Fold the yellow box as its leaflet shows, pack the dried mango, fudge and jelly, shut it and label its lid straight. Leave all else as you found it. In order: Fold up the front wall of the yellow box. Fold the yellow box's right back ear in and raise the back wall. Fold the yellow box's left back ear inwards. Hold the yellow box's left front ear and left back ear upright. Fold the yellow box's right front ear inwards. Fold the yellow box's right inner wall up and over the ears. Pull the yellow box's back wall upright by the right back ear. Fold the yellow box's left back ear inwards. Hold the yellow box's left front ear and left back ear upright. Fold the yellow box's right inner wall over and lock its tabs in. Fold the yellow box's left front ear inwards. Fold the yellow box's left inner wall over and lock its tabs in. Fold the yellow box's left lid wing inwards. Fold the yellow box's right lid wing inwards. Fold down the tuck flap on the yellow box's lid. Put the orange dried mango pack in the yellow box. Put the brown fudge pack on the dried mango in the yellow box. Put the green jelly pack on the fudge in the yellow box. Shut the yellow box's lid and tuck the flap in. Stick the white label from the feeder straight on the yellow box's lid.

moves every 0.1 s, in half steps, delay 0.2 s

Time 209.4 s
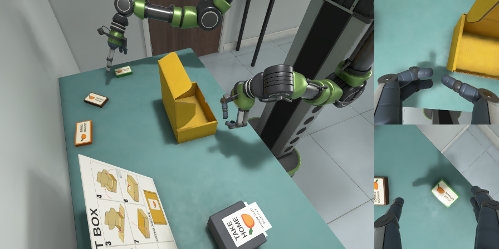C551 R420650465476597507528500596126t500425645i512574646m488574647e524605483 L536643368468594486459500591009t500514630i512488631m488489631e635623390

R502496501 Lt500495500i500505500m500505500
R502488501e500490500 L503490499t500495500i500505500m500504500e496492498
R502472501e500476500 L503476499t500499499i500501499m500501499e496476498
R503458499e500460500 L502458501t500494496i500505497m500505497e496460498
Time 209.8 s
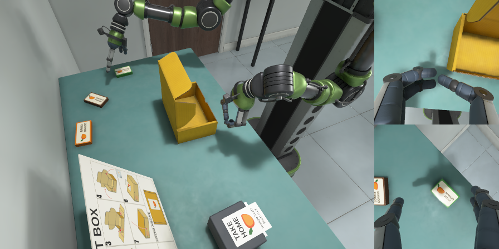C551 R420650465476597507528500596126t500425645i512574646m488574647e524605483 L536643368468594486459500591000t500509630i512493631m488494631e635623390

R503452499e500452500 L502454501t500488491i500509494m500510494e496452498
R503460499e500458500 L502460501t500484488i500513492m500513492e496458498
Lt500489492i500509495m500510495
Lt500494496i500505498m500506497
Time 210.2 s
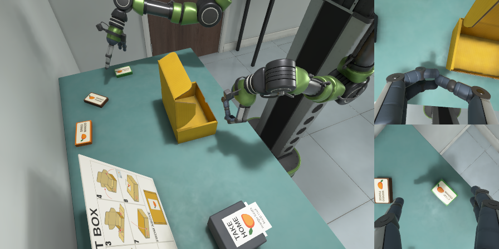C551 R420644465476597507528500596126t500425645i512574646m488574647e524598483 L536637368468594486459500591000t500504626i512497628m488498629e635617390

Lt500498499i500502500m500502499
Lt500502502i500499502m500499501
L503498499500500500500t500503502i500498502m500498502
Li500498501m500498501
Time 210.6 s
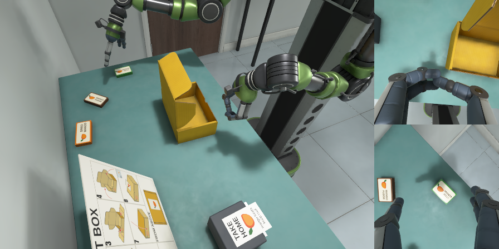C551 R420642465476597507528500596126t500425645i512574646m488574647e524597483 L536635368469594486459500591000t500503626i512498629m488498629e635615390

hold
hold
B501498505
B503493516
Lm500501500 B505486531
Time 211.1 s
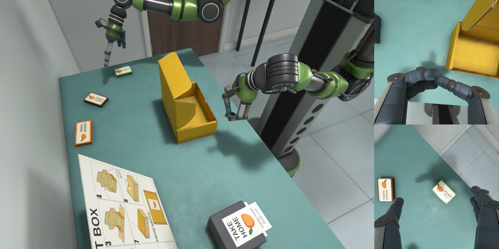C551 R420642464476597507528500596126t500425645i512574646m488574647e524597483 L536635368469594486459500591000t500506628i512496630m488496630e635615390

Li500501500 B508480544
Lt500499500 B510475556
B512471566
B513468573
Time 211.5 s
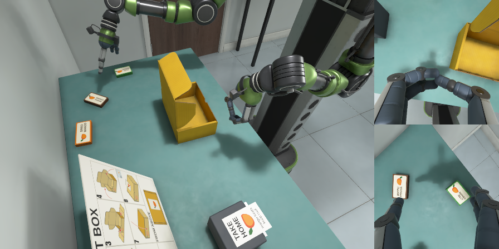C551 R413642446475597504516500599126t500425645i512574646m488574647e514597477 L540635363470594482449500586000t500506628i512496630m488497630e635615397

B514467576
B515467576
B514468573
B513470567
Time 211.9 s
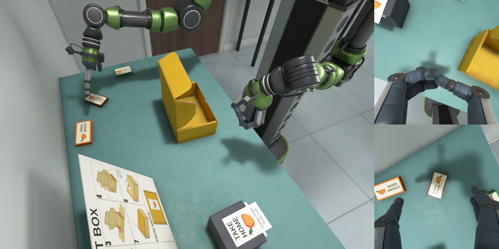C551 R406642406475597498492500600126t500425645i512574646m488574647e499597462 L549635357476594476429500571000t500505628i512496630m488497630e634615411

B510474559
B508479548
B506485534
B504492519
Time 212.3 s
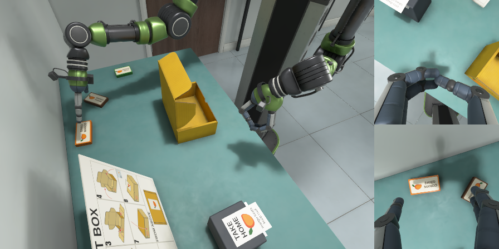C551 R406642382475597495477500597126t500425645i512574646m488574647e488597449 L555635354480594472420500560000t500505628i512496630m488497630e631615422

hold
hold
hold
hold
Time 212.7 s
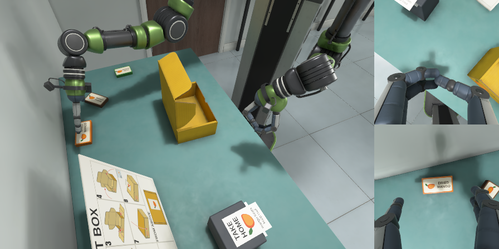C551 R407642376475597494474499596126t500425645i512574646m488574647e487597446 L557635353480594472418500557000t500505628i512496630m488497630e630615424

hold
hold
hold
hold
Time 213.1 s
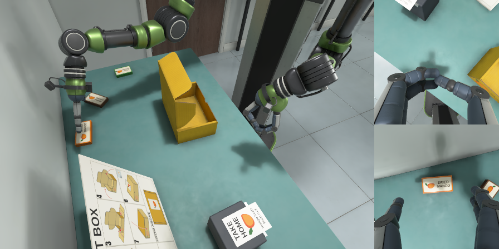C551 R407642376476597494474500597126t500425645i512574646m488574647e487597446 L557635353481594472418500557000t500505628i512496630m488497630e630615423

hold
hold
hold
R491564501
R480626502498502501500
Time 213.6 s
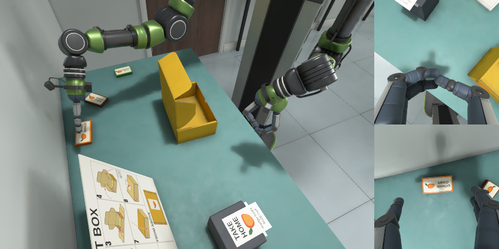C551 R407642376475597494474500597126t500425645i512574646m488574647e487597446 L557635353480594472418500557000t500505628i512496630m488497630e630615423

R474650501
R476624500
R482584498
R489550498t500504500i500495500m500496500
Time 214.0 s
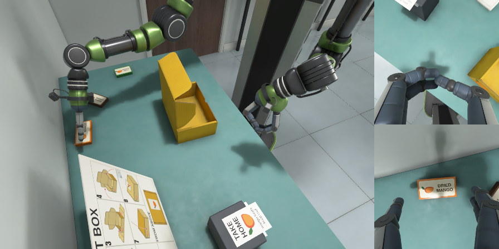C551 R404660376476597494474500597126t500425645i512574646m488574647e483594444 L557635353480594472418500557000t500505628i512496630m488497630e630615423

R497526500t500505500m500495500
R501510502t500505500i500495500
Rt500504500i500495500m500496500
Rt500505500i500495500m500496500
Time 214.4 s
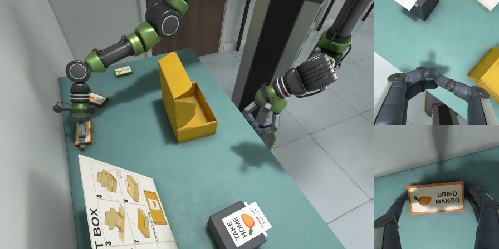C551 R402669375475597493475500597123t500429646i512569647m488570647e480591443 L557635353480594472418500557000t500505628i512496630m488497630e630615424

Ri500495500m500496500
Rt500504500i500496500m500496500
Rt500504500i500496500m500496500
Rt500504500i500496500m500496500
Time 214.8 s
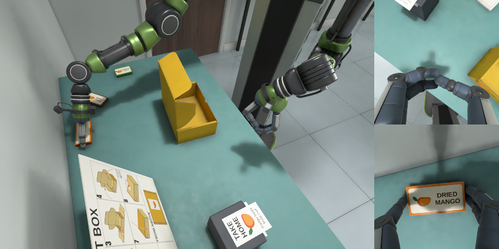C551 R402669375475597493475500597111t500435646i512562647m488564647e480591443 L557635353480594472418500557000t500505628i512496630m488497630e630615423

Rt500499500i500501500m500496500
Ri500501500m500496500
Rm500495500
Rt500501500i500499500m500499500
Rt500506501i500496501m500498501
R503494500t500509501i500494501m500496501
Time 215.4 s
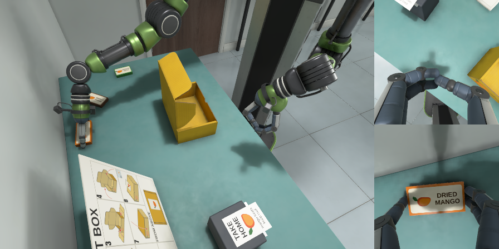C551 R402669375475597493475500597109t500434646i512562647m488560647e480591443 L557635353480594472418500557000t500505628i512496630m488497630e630615423

R501470502
R501444502i500494501m500493501
R501428502
R504430502
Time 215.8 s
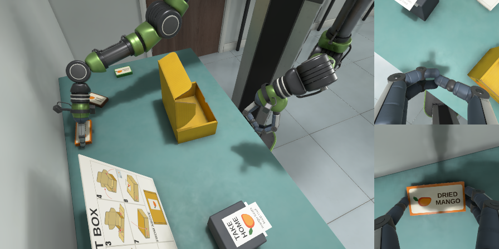C551 R402664375475597493475500597105t500438646i512560647m488560647e481592443 L557635353481594472418500557000t500505628i512496630m488497630e630615423

R504450502
hold
hold
hold
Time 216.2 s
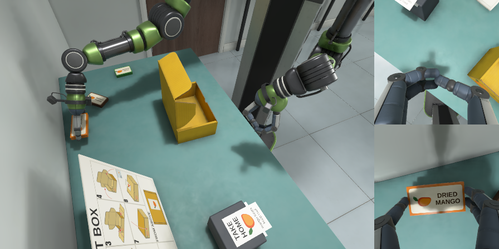C551 R402657375475597493475500597105t500437646i512560647m488560647e483594444 L557635353480594472418500557000t500505628i512496630m488497630e630615423

hold
hold
R503496500
hold
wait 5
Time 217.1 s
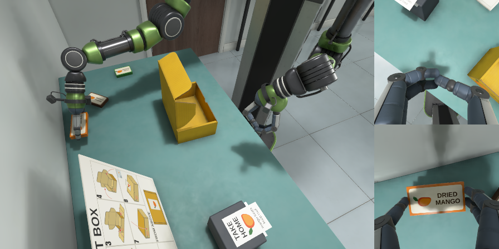C551 R402657375475597493475500597105t500437646i512560647m488560647e483594444 L557635353480594472418500557000t500505628i512496630m488497630e630615423

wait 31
R530496540498498501500
R559494581496496501500
R585496616496494501500
R593492628496494501500
R595492631497496500500
R595494631499496498500
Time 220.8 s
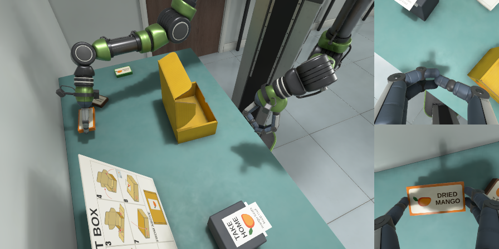C551 R410656387475596491473502596105t500437646i512560647m488560647e496605456 L557635353480594472418500557000t500505628i512496630m488497630e630615424

R592494631502498496500
R591492629505500497500
R590490627511502495500
R593488625517506496500
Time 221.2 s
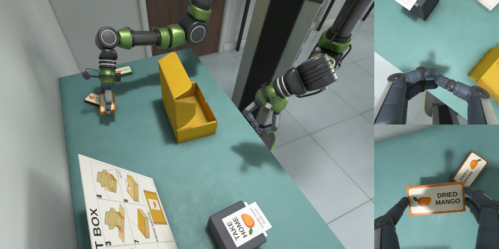C551 R426655409475596489471503596105t500437646i512560647m488560647e514613469 L557635353480594472418500557000t500505628i512496630m488497630e630615423

R594484620524510495500
R594482612530516498500
R596478601538520502500
R596476591542526507500
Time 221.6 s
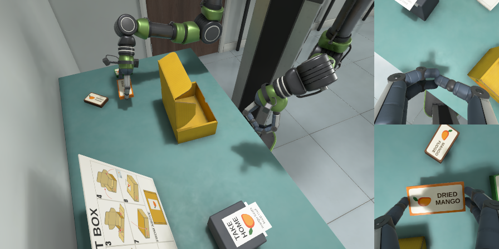C551 R440653429477597499474495596105t500437646i512560647m488560647e530616477 L557635353480594472418500557000t500505628i512496630m488497630e630615423

R603474579546528514500
R606474570545530519500
R609476558537528528500
R585482540522520524500
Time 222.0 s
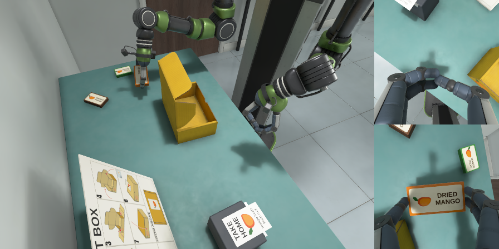C551 R456650444475594524488472595105t500437646i512560647m488560647e545615484 L557635353481594472418500557000t500505628i512496630m488497630e630615423

R551488523
hold
R504498502501500502500
R500500500
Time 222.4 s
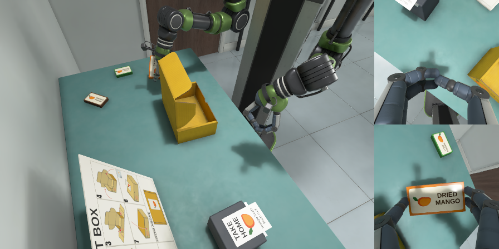C551 R469646450467586539502460592105t500437645i512560647m488560647e555612494 L557635353480594472418500557000t500505628i512496630m488497630e630615423

hold
hold
hold
hold
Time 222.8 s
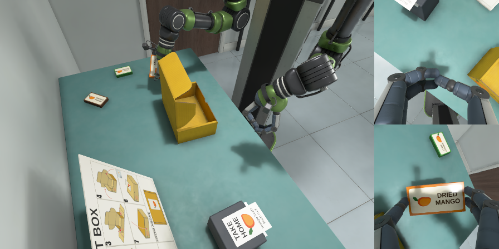C551 R469647450467586539502459591105t500437645i512560647m488560647e555612495 L557635353480594472418500557000t500505628i512496630m488497630e630615423

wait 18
Rt500507502i500496501
hold
hold
hold
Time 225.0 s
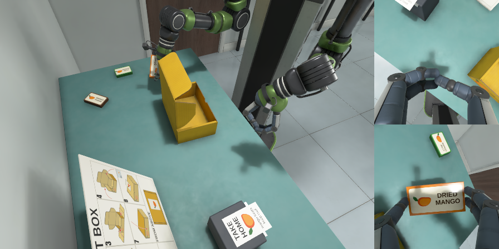C551 R469647450467586539502459591105t500437646i512560647m488560647e555612494 L557635353480594472418500557000t500505628i512496630m488497630e630615423

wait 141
Rt500506501i500496500m500492501
hold
hold
hold
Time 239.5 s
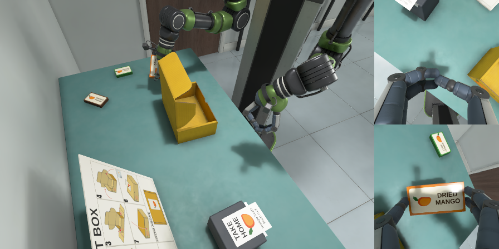C551 R469647450467586539502459591105t500437646i512560647m488560647e555612494 L557635353480594472418500557000t500505628i512496630m488497630e630615423

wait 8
R516464523514504495500
R533432543529506492500
R555410557541508493500
R573414558547508497500
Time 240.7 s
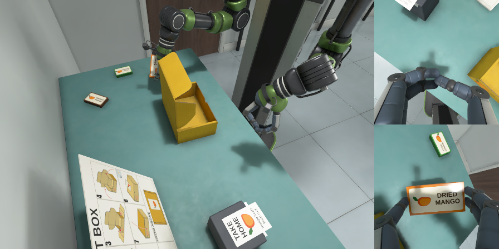C551 R470644452468585542502456590105t500437646i512560647m488560647e554612494 L557635353480594472418500557000t500505628i512496630m488497630e630615423

R592438540543504506500
R609464519538498515500
R613490484519490523500
R611508453500484524500
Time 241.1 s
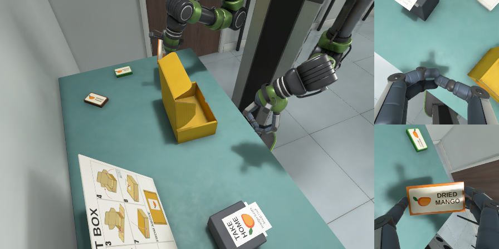C551 R484631460469571564505434575105t500437646i512560647m488560647e551611502 L557635353480594472418500557000t500505628i512496630m488497630e630615423

R598516424479480522500
R584520404466476514500
R570518392456476504500
R558516385452476495500
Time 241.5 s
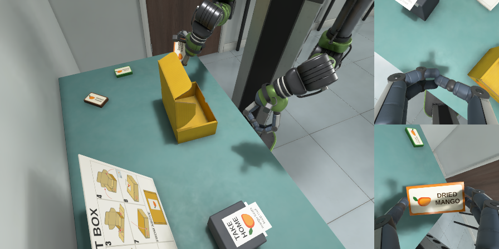C551 R500632450453568556506439579105t500437646i512560647m488560647e538609514 L557635353480594472418500557000t500505628i512496630m488497630e630615423

R549514382450476489500
R542516380451474486500
R535520380450472484500
R532528382451472483500
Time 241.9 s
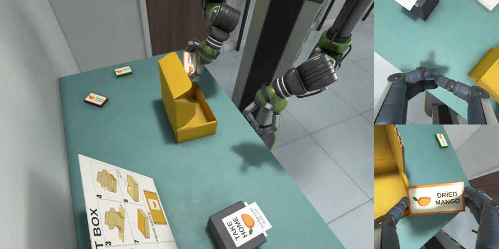C551 R507635433450580533495459591105t500437646i512560647m488560647e532609512 L557635353480594472418500557000t500505628i512496630m488497630e630615423

R528536387453472482500
R523546393457474481500
R508558411466480483500
R489570432476486483500
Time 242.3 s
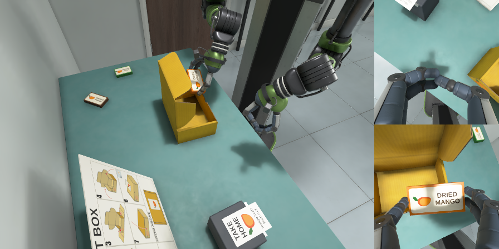C551 R513640414455589504477484596105t500437646i512560647m488560647e533610511 L557635353480594472418500557000t500505628i512496630m488497630e630615423

R472582454487492482500
R462590471496496481500
R457592481501498480500
R458588486503500480500
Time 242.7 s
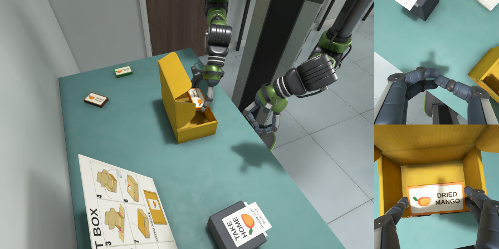C551 R511654402465593490469499595105t500437646i512560647m488560647e538611509 L557635353480594472418500557000t500505628i512496630m488497630e630615423

R465570488503500483500
R478550493
R490526497501500494500
R498512501
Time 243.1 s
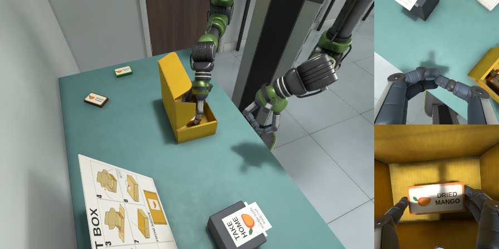C551 R505666400474596492469500595105t500437646i512560647m488560647e542612502 L557635353480594472418500557000t500505628i512496630m488497630e630615423

hold
hold
hold
hold
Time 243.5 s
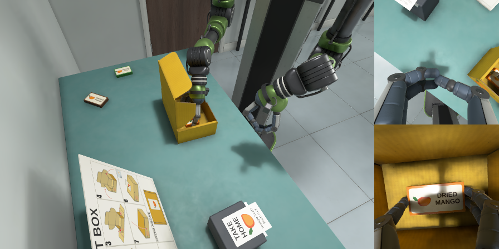C551 R504668400476597492469500595106t500437646i512560647m488560647e542613502 L557635353480594472418500557000t500505628i512496630m488497630e630615423

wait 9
Rt500504501i500497501m500495501
Rt500501500i500499500m500499500
Rt500499500i500501500m500501500
Rt500498500i500502500m500502500
Rt500497500i500504500m500503500
Rt500496500i500506500m500506500
Rt500493500i500508500m500511500
Rt500495500m500511500
Ri500504500m500505500
Rm500499500
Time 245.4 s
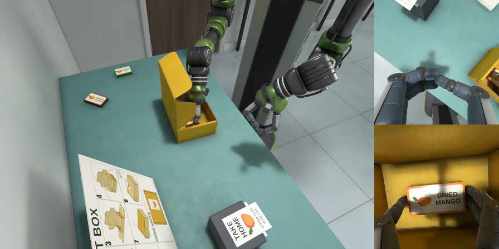C551 R504668400476597492469500595125t500429646i512570647m488572647e542613502 L557635353480594472418500557000t500505628i512496630m488497630e630615423

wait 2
R501496502
R508480504498500504500
R516458506499500508500
R530430511496500512500
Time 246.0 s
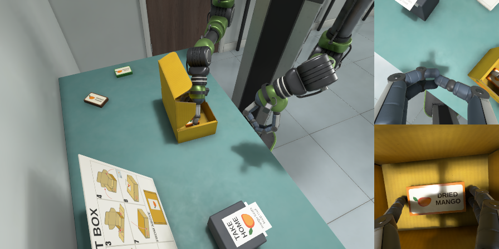C551 R504668400475597492469500595126t500428646i512571647m488571647e542612502 L557635353480594472418500557000t500505628i512496630m488497630e630615423

R538408515495500518500
R543394526498502521500
R540390540502504523500t500505500i500495500m500495500
R527404566513512522500
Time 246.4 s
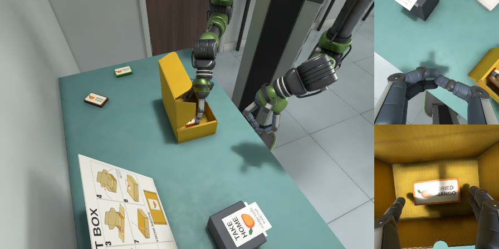C551 R510655402467594490469499595126t500428646i512571647m488571647e539611508 L557635353480594472418500557000t500505628i512496630m488497630e630615423

R510424591525520524500i500495500m500495500
R496444608533526523500t500501500i500499500m500499500
R485456618541528523500t500504501i500497501m500497501
R478466621544530520500t500501500i500501500m500501500
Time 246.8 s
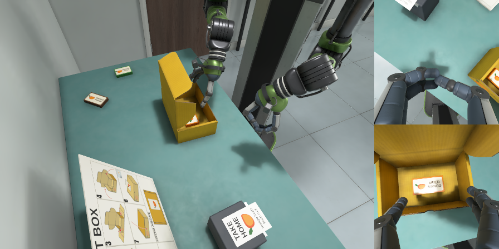C551 R512642412456590500476488596115t500433646i512566647m488565647e533609513 L557635353480594472418500557000t500505628i512496630m488497630e630615423

R470474624545530519500t500503501i500497501m500498501
R459480622548528515500t500506501i500495501m500495501
R449484619549526510500
R435486612548524503500
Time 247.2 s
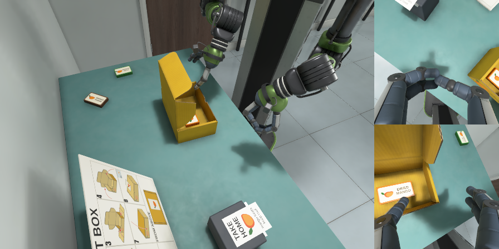C551 R507636435448580531496462592110t500436647i512564648m488564648e531608516 L557635353480594472418500557000t500505628i512496630m488497630e630615423

R421484603547520494500t500496499i500503499m500503499
R406482589540512484500
R394480572533504477500
R380482548519494475500t500498499i500501499
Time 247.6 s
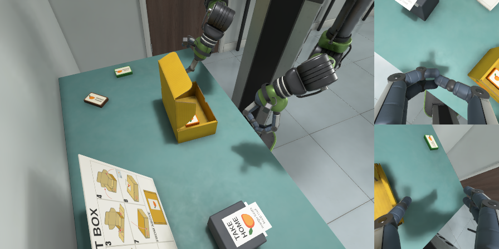C551 R496633452454569556505439579108t500437646i512563648m488562648e543608515 L557635353480594472418500557000t500505628i512496630m488497630e630615423

R366488529508486473500
R357498506493478476500
R357508488482472478500
R361518473475466481500
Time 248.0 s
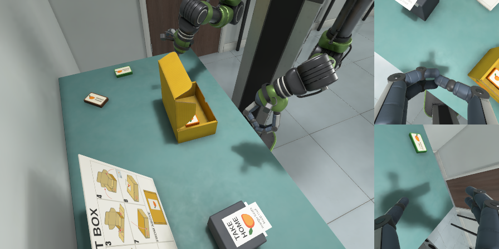C551 R476630458462571559492434575111t500435646i512564647m488564647e550613496 L557635353480594472418500557000t500505628i512496630m488497630e630615423

R369526463472464485500
R377534457471462486500
R382538451470462489500
R385542449470460489500
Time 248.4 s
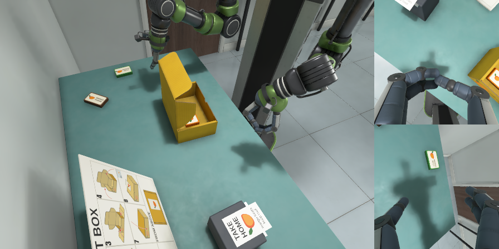C551 R456634453461581543473445579111t500435645i512564647m488564647e539616482 L557635353480594472418500557000t500505628i512496630m488497630e630615423

R388544445469460490500
R389544444470458489500
R390542445471456486500
R391538447473452482500
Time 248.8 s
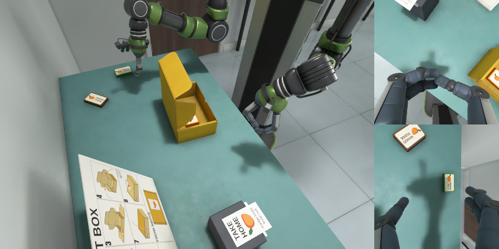C551 R437641444459589520453461579111t500435645i512564647m488564647e525615475 L557635353480594472418500557000t500505628i512496630m488497630e630615423

R394534447475448481500
R398528452475448481500
R402524454475452486500
R413520461478460489500
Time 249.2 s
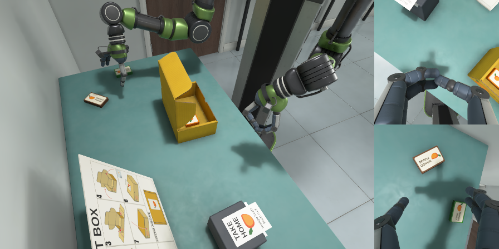C551 R417649433468594493427480565111t500435645i512564647m488564647e504611470 L557635353480594472418500557000t500505628i512496630m488497630e630615423

R428516468481468491500
R455508478487478495500
R478502489
R495498496497496500500
